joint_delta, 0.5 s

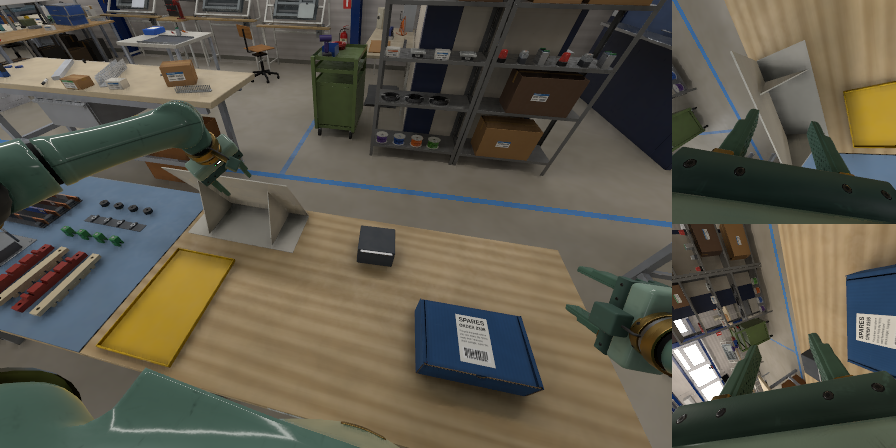R joints 52 84 -77 139 27 -60 5, 424 -315 1179, 82 7 -57, -56 -6 -82, 60. L joints 77 65 -80 87 98 -75 105, 544 429 1165, 40 -3 -91, -79 49 -36, 61. Torso joints 529. Base. Head 17 46. Camera 97 23 1568, 67 20 -72, 28 -96 0

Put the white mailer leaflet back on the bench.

R499500499499498500501500 L493457505249530606566501 B500500500
